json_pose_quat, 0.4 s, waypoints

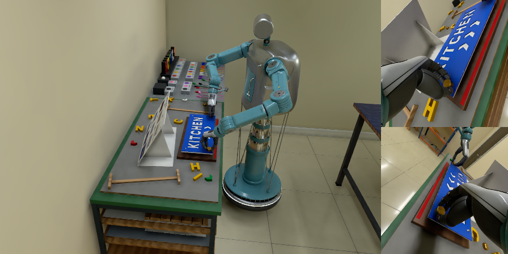R 377 83 898, 1 2 -100, 32 95 2, 19, tips 14 29 124, 24 64 125, 6 62 124. L 449 467 898, 2 -2 -100, -75 66 -3, 19, tips 15 -30 124, 25 -64 125, 6 -64 125. Base. Camera 686 1811 1820, -8 -86 -50, -100 8 2
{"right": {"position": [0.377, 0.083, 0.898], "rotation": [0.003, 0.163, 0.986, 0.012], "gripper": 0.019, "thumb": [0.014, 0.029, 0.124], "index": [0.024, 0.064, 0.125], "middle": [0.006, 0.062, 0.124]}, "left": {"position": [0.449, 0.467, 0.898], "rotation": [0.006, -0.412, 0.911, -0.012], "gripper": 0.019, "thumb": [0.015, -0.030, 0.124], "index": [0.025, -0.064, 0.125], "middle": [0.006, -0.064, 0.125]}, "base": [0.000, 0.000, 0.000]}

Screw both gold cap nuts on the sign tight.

{"right": {"position": [0.378, 0.084, 0.898], "rotation": [0.010, 0.536, 0.844, 0.011], "gripper": 0.004, "thumb": [0.017, 0.044, 0.120], "index": [0.023, 0.056, 0.122], "middle": [0.006, 0.057, 0.122]}, "left": {"position": [0.449, 0.467, 0.899], "rotation": [0.001, -0.040, 0.999, -0.017], "gripper": 0.004, "thumb": [0.016, -0.044, 0.120], "index": [0.022, -0.056, 0.123], "middle": [0.006, -0.056, 0.122]}}
